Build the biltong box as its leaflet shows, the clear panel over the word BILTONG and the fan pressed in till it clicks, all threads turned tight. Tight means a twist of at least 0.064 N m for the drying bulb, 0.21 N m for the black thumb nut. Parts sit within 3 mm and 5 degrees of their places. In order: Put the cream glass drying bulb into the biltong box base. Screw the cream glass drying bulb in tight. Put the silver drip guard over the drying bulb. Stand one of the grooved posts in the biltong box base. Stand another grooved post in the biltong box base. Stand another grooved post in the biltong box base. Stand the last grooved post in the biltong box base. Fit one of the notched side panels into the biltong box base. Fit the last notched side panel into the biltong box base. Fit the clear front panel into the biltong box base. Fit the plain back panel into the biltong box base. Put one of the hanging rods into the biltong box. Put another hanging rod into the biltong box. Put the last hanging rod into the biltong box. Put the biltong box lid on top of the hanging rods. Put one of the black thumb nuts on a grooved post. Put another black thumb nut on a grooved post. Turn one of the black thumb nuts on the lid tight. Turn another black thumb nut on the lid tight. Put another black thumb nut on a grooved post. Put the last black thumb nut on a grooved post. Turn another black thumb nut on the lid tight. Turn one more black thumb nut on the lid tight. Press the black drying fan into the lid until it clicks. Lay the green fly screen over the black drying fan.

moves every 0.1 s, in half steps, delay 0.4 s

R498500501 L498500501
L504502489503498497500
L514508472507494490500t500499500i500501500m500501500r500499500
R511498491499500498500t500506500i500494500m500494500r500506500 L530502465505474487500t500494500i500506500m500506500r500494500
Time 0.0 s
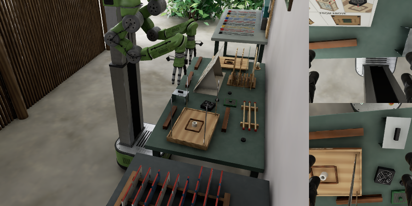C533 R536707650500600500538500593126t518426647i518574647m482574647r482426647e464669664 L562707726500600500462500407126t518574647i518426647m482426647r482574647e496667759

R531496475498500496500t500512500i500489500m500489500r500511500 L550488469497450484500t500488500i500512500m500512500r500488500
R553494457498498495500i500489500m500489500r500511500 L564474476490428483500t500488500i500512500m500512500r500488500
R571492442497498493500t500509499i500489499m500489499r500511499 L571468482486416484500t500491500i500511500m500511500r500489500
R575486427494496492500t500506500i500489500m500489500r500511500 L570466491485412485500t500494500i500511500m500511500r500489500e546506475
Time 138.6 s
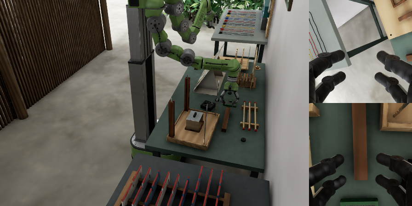C533 R619752637490595471406500533046t518469646i518531646m482531646r482469646e550680668 L630685860542582539440557445046t519531647i518469647m482469647r482531647e567692803

R498520500
R498540500
R496552501
R498552500
R498548500
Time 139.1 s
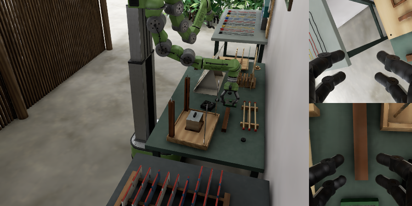C533 R619752637490595471406500533046t518469646i518531646m482531646r482469646e550679668 L630685860542582539440557445046t519531647i518469647m482469647r482531647e567692803

R498538500
R498522500
hold
R498498499
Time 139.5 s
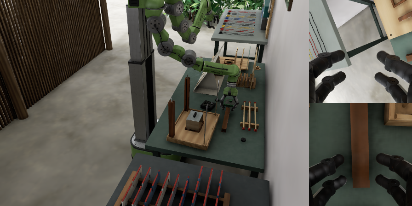C533 R619763638489595471406499533046t518469646i518531646m482531646r482469646e552681668 L630685860542582539440557445046t519531647i518469647m482469647r482531647e567692803

hold
hold
hold
Rt500504500i500496500m500496500r500504500
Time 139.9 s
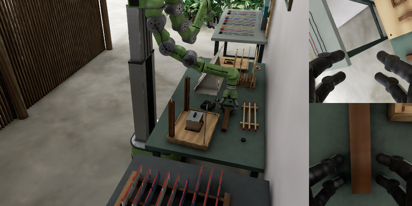C533 R619767638490595471406500533046t518469646i518531646m482531646r482469646e553682668 L630685860542582539440557445046t519531647i518469647m482469647r482531647e567692803

hold
Rt500504500m500496500r500504500
Rt500504500i500496500m500496500r500504500
Rt500504500i500496500m500496500r500504500
Rt500504500m500496500r500504500
Rt500504500i500496500m500496500r500504500
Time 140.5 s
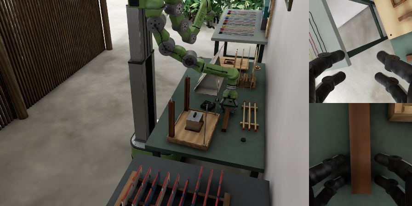C533 R619767638490595471406500533039t518472646i518528646m482528646r482472646e553682668 L630685860542582539440557445046t519531647i518469647m482469647r482531647e567692803

Rt500504500i500496500m500496500r500504500
Rt500504500m500496500r500504500
Rt500504500i500496500m500496500r500504500
Rt500499500i500501500m500501500r500504500
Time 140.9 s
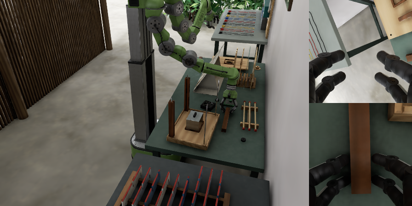C533 R619767638490595471406500533031t518477646i518524646m482524646r482477646e553682668 L630685860542582539440557445046t519531647i518469647m482469647r482531647e567692803

Rt500511496i500484494m500484494r500516494
Rt500523489i500467484m500467484r500532484
Rt500532482i500455472m500455472r500543472
R498488499t500531483i500457473m500457473r500542473
R498468499i500457474m500458475
R498448499
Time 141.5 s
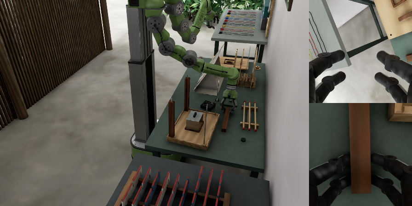C533 R619767638490595471406500533025t518480646i518521646m482521646r482481646e553682668 L630685860542582539440557445046t519531647i518469647m482469647r482531647e567692803

R498436500t500529484m500459476
R498436499
R498440499
R498456499
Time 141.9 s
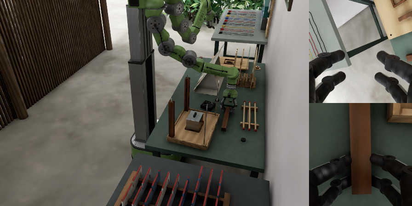C533 R619765638490595471406500533021t518483645i518520645m482518645r482482645e552682668 L630685860542582539439557445046t519531647i518469647m482469647r482531647e567692803

R498478500
hold
hold
R498474499497500497500e494490501 Le502500500
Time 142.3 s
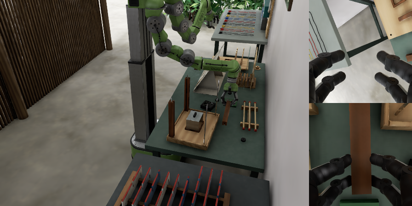C533 R619752638490595471406501533021t518482645i518520646m482518645r482482645e549680669 L630685860542582539440557445046t519531647i518469647m482469647r482531647e567692803

R498446499496498493500
R496416499493498487500
R494398499492498485500
R496386501492500483500
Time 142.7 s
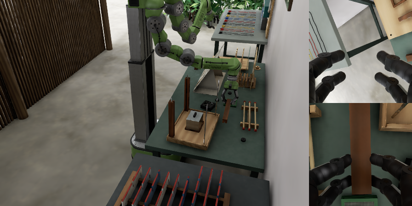C533 R619750638490595471406500533021t518482645i518520646m482518645r482482645e549679669 L630685860542582539440557445046t519531647i518469647m482469647r482531647e567692803

R496384501492500483500
R496386499492500483500
R498386499491500481500
R498384499493500481500
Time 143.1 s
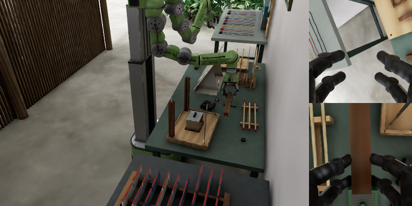C533 R619735638498595467406509532021t518482645i518520646m482518645r482482645e543677670 L630685860542582539440557445046t519531647i518469647m482469647r482531647e568692803

R496384499495502481500
R496386499495502481500
R496394499496502483500
R496414499496502484500
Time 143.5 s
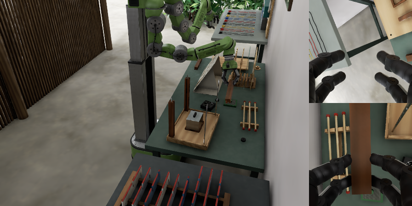C533 R619711638511592462408524531021t518483645i518520646m482518645r482482645e538673672 L630685860542582539440557445046t519531647i518469647m482469647r482531647e568692803

R498436499497500488500
R498466499
hold
hold
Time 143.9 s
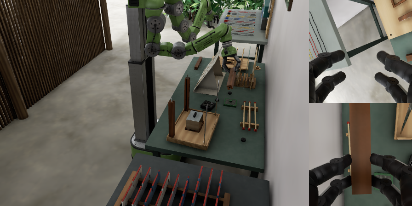C533 R619688638523588459412537530021t518483645i518520646m482518645r482482645e535668672 L630684860542582539440557445046t519531647i518469647m482469647r482531647e568692803

hold
B497498500
B489492500
B478483500
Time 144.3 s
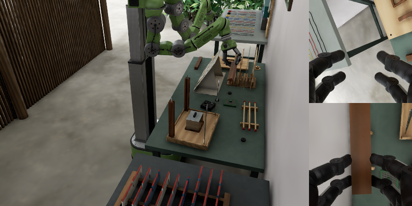C533 R619680638528587459414542530021t518483645i518520646m482518645r482482645e535665672 L630685860542582539440557445046t519531647i518469647m482469647r482531647e568692803

B467474500
B457467501
B451462501
Ri500457473m500460477 B450461501
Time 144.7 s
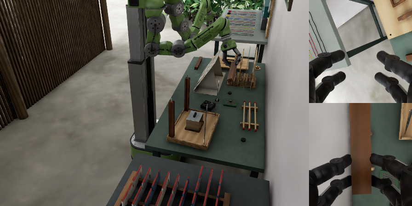C533 R618680637528587458414542530021t518483645i518520646m482518645r482482645e533665672 L629685860542582539439557445046t519531647i518469647m482469647r482531647e566692802

B452463500
R507502502498500500500 B457467500
B466474500
B477482501
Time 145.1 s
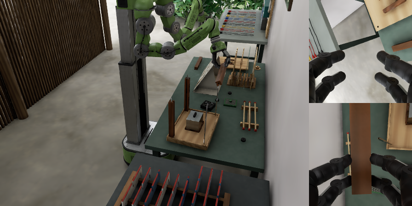C533 R601680632528587459414542530021t518483645i518520646m482518645r482482645e513665665 L612685855542582539440557444046t519531647i518469647m482469647r482531647e546692796

B489491500
B496494500
B497489500
B495478500
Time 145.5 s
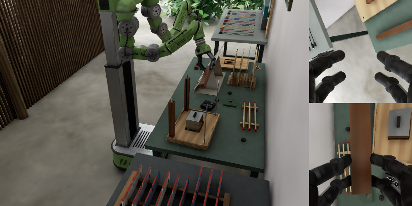C533 R575679623528586458415543530021t518483645i518520645m482518645r482482645e493665658 L586684846542582539440557445046t519531647i518469647m482469647r482531647e525692789

B492467500
B489458500
B486449500
R493498496 B484442499
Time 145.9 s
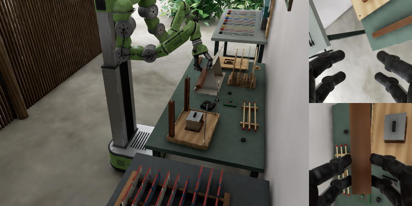C533 R572680622528586458414542529021t518483645i518520645m482518645r482482645e488665656 L583685845542582539440557444046t519531647i518469647m482469647r482531647e520692786

B483437499
B483434500
B482432500
B482431500
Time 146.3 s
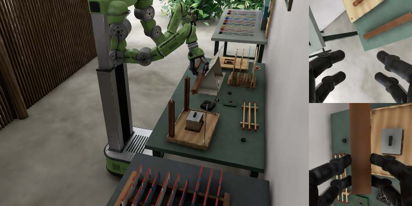C533 R562680607528586458414542530021t518483645i518520645m482518645r482482645e479665642 L573684830542582539440557444046t519531647i518469647m482469647r482531647e511692772

B482432500
B483434500
B483438500
B485445499
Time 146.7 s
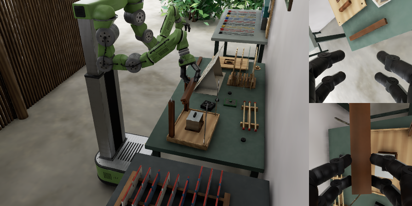C533 R547680584528586458414542530021t518483645i518520645m482518645r482482645e464665619 L558685807542582539439557444046t519531647i518469647m482469647r482531647e496692749

B487452500
B490461500
B492470500
B495480499
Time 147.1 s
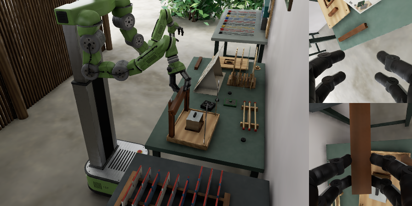C533 R531680560528586458414542530021t518483645i518520645m482518645r482482645e448665596 L542684783542582539440557445046t519531647i518469647m482469647r482531647e480692726

B498490500
B503492500
B512484500
B521472500
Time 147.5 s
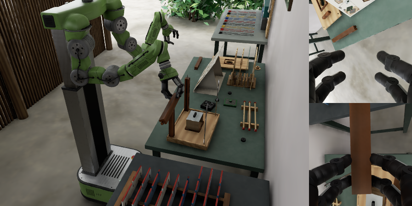C533 R521680545528586458414542530021t518483645i518520645m482518645r482482645e438665581 L532684768542582539440557445046t519531647i518469647m482469647r482531647e470692711

B529461501
B533454500
B535452500
B532457500
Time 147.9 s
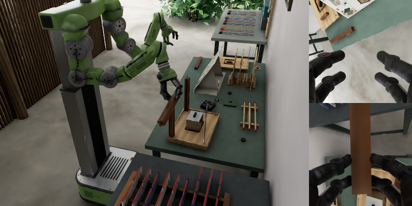C533 R520679543528586458415543530021t518483645i518520645m482518645r482482645e437665576 L532685765542582538440557444046t519531647i518469647m482469647r482531647e470692706

B526466500
B516477500
B506491500
Rt500529485i500456472m500461478r500542472
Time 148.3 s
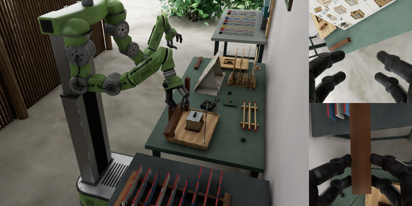C533 R527680519528586458414542530021t518483645i518520645m482518645r482482645e444665555 L539684742542582539440558445046t519531647i518469647m482469647r482531647e476692685

hold
hold
hold
hold
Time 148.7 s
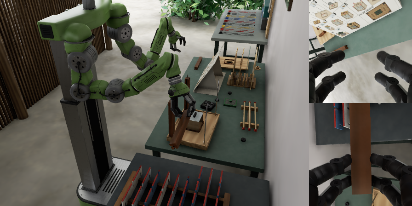C533 R531680507528587459414542530021t518483645i518520645m482518645r482482645e447665543 L543684729542582539439557445046t519531647i518469647m482469647r482531647e479692673

hold
hold
hold
hold
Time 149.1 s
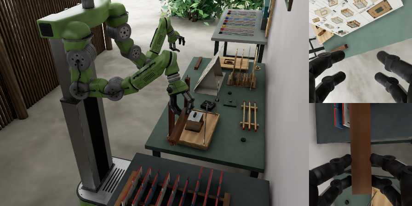C533 R530679509528586458414542530021t518483645i518520645m482518645r482482645e447665543 L542685732542582539440557444046t519531647i518469647m482469647r482531647e479692673

R495496497
R492490483494506499500
R482482467486514501500e504502501
R472472453478522501500e507500502
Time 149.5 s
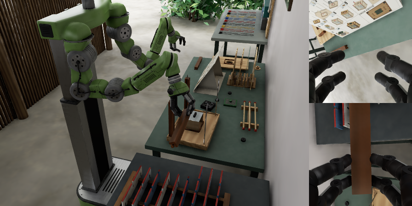C533 R531680508528586458414542530021t518483645i518520645m482518645r482482645e447665543 L542684731542582539440557445046t519531647i518469647m482469647r482531647e479692673

R466462444472528503500e506496501
R463456439469532501500
R462456435467532502500
R461458433467532502500e516502496
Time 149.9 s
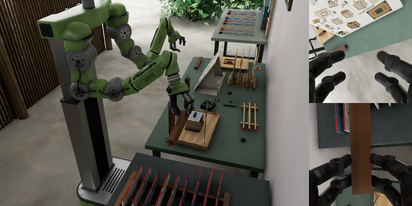C533 R529678505526584453416544532021t518483645i518520645m482518645r482482645e447665543 L542685731542582539440557445046t519531647i518469647m482469647r482531647e480692673

R463460433468534504500e517502494
R462458437468534504500e517498494
R462454443466532502500e513494495
R459450456466530502500e510494498
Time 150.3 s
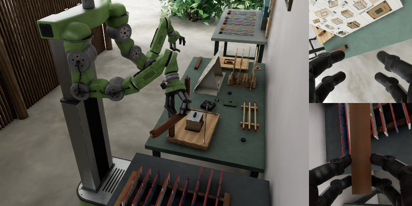C533 R522670493513573433423550539021t518483645i518520645m482518645r482482645e448664543 L542685731542582539440557445046t519531647i518469647m482469647r482531647e480692673

R456442470466530502500e512494499
R454438480468530504500
R453438485468528504500
R453436485466528504500
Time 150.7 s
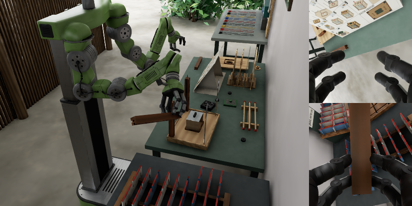C533 R514661480495557418431558544021t518483645i518520645m482518645r482482645e451664542 L542684731542582539440557445046t519531647i518469647m482469647r482531647e480692674

R453438483466528504500
R455438482466530504500
R455440484466530504500
R457438494466528502500
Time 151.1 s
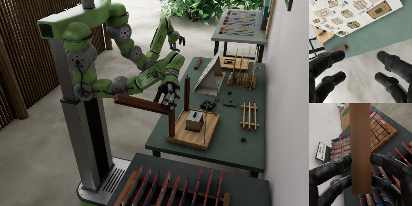C533 R506650475478539411438566544021t518483645i518520645m482518645r482482645e453662541 L542685731542582539440557445046t519531647i518469647m482469647r482531647e480692673

R460440505466526504500
R465440519466526504500
R468440528466528506500
R471440532466526506500
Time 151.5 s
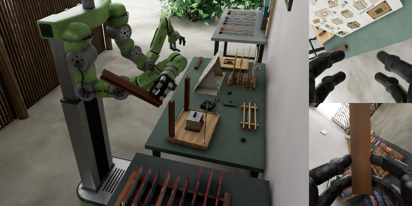C533 R495635472457514411446575538021t518483645i518520645m482518645r482482645e455661540 L542684731542582539440557445046t519531647i518469647m482469647r482531647e480692673

R471442532466526506500
R471442532466526506500
R471440532465526506500
R471442534465526506500
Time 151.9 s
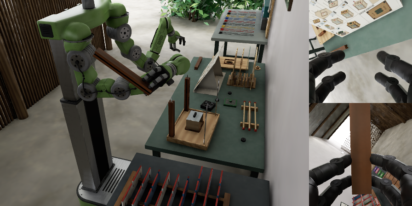C533 R488622475441492420450582529021t518483645i518520645m482518645r482482645e457661539 L542684731542582539440557445046t519531647i518469647m482469647r482531647e480692673

R474444537466526506500
R484450545467526508500
R494458553467526508500
R501464557465524510500i500456471m500461479
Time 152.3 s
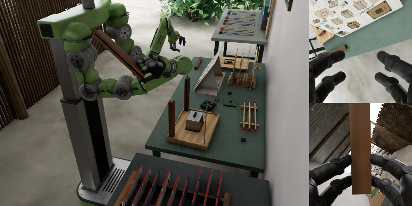C533 R482609483429472436451585517021t518483645i518520645m482518645r482482645e459660538 L542685731542582539440557445046t519531647i518469647m482469647r482531647e480692673

R504466561465524510500e513496493
R504466561465524510500
R503470557469522509500
R500480535481516505500
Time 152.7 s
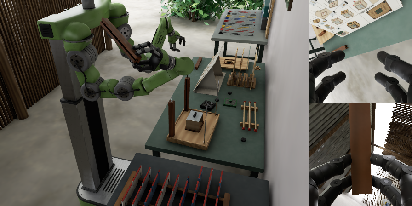C533 R479599491422457455449586507021t518483645i518520645m482518645r482482645e462660536 L542684731542582539440557445046t519531647i518469647m482469647r482531647e480692673

R499492513492508502500
hold
hold
hold
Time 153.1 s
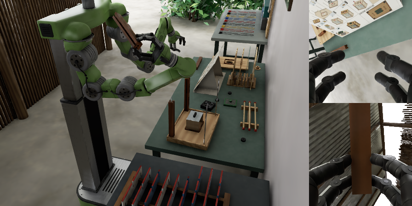C533 R481592505420444481443582495021t518483645i518520645m482518645r482482645e464660534 L542685731542582539440557445046t519531647i518469647m482469647r482531647e479692673

hold
R493498498
R491498496
hold
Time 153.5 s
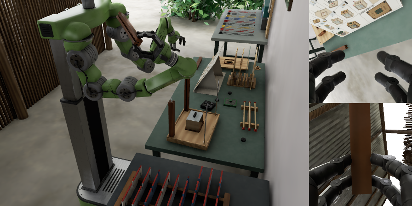C533 R482590509420441488442581493021t518483645i518520645m482518645r482482645e464660534 L542685731542582539440557445046t519531647i518469647m482469647r482531647e479692673

hold
hold
R500486525489508505500
R503472549475518508500
R510472559467522510500
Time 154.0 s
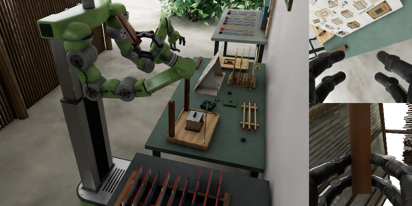C533 R481590508420442488442581493021t518483645i518520645m482518645r482482645e464660534 L542685731542582539440557445046t519531647i518469647m482469647r482531647e479692673

R516478560465524510500
R527490559466524512500
R535498559468524514500
R541504560468524514500
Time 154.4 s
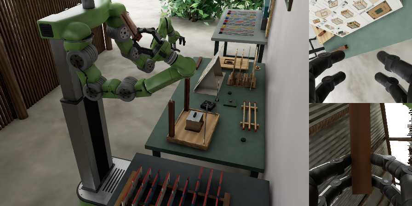C533 R482587515421438501438578489021t518483645i518520645m482518645r482482645e464660533 L542685731542582539440557445046t519531647i518469647m482469647r482531647e479692673

R541504558466524514500
R539504559466524514500e510492489
R539504559466524514500e508490490
R541506558466524514500e508490492
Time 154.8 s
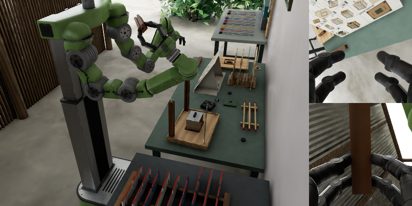C533 R488585527428435525431570483021t518483645i518520645m482518645r482482645e466660531 L542684731542582539440557445046t519531647i518469647m482469647r482531647e479692673

R542508556466524514500e508492492
R546514546468524514500e508492490
R550524537469526516500e505492488
R557532530469526516500
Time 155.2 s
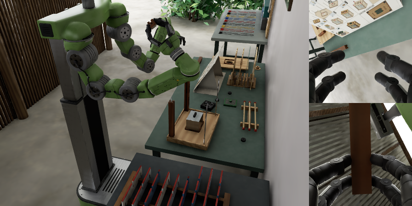C533 R498586542443438554420557480021t518483645i518520645m482518645r482482645e468659530 L542685731542582539440557445046t519531647i518469647m482469647r482531647e479692673

R558538525469526516500
R559540523469524516500
R559540523469526518500
R559538523469526518500
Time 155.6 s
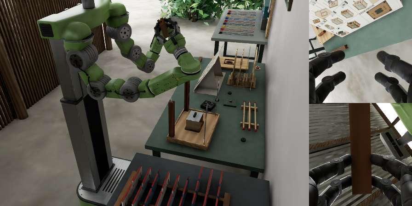C533 R510591552460448575412544483021t518483645i518520645m482518645r482482645e469657528 L542685731542582539440557445046t519531647i518469647m482469647r482531647e479692673

R559540523469526518500
R558540519469524516500
R558542511469526516500
R556546495469526518500
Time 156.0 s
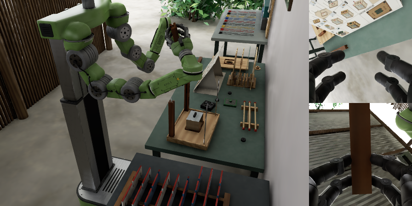C533 R523600557479462590405530491021t518483645i518520645m482519645r482482645e471657526 L542685731542582539440557445046t519531647i518469647m482469647r482531647e479692673

R553552481469526518500
R549554474471526517500
R551556471471528517500
R551556473471528517500
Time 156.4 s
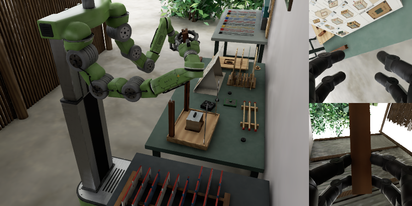C533 R537609561499482598402518503021t518483645i518520645m482519645r482482645e472655524 L542685731542582539440557445046t519531647i518469647m482469647r482531647e479692673

R551554473471526517500t500528486i500456470
R549554474471526517500
R547550474473526515500
R538540480478520511500
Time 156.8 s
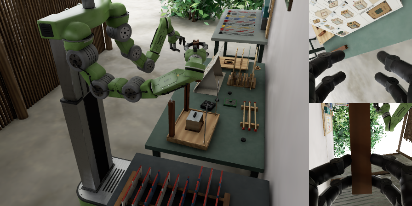C533 R549622556519503598402507518021t518483645i518520645m482519645r482482645e473654522 L542684731542582539440557445046t519531647i518469647m482469647r482531647e479692673

R527530485484514510500
R512514491491508504500
R501504496496504501500
hold
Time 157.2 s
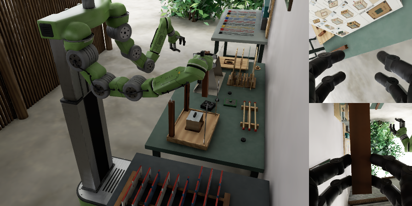C533 R559632551532522592406501533021t518483645i518519645m482519645r482482645e474652521 L542685731542582539440557445046t519531647i518469647m482469647r482531647e479692673

hold
hold
hold
R498498500
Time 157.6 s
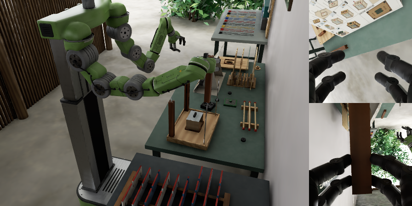C533 R563637549537530588408500539021t518483645i518519645m482519645r482482645e475650521 L542685731542582539440557445046t519531647i518469647m482469647r482531647e479692673

hold
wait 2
R498510499502500500500
R498522499504498499500
R497528497
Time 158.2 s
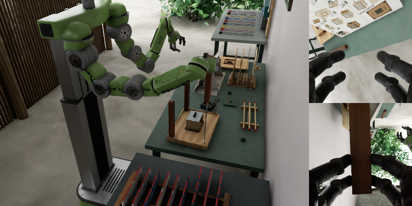C533 R563636549537530588408500539021t518483645i518519645m482519645r482482645e475650521 L542685731542582539440557445046t519531647i518469647m482469647r482531647e479692673

R497524497
R498520499
R496518499
R496510499
